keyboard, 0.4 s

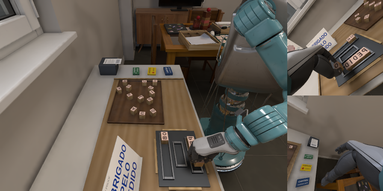R 120 106 927, 0 100 0, -84 0 54, 96, tips 15 -12 123, 21 106 124, 4 106 125. L 177 475 249, -1 100 0, 100 1 -1, 11, tips 15 -29 124, 15 -66 125, 7 -45 63. Base. Camera 555, 0 64 77, 100 1 0

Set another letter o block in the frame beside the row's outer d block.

L> d2 f9 s1 i1 e1 x11
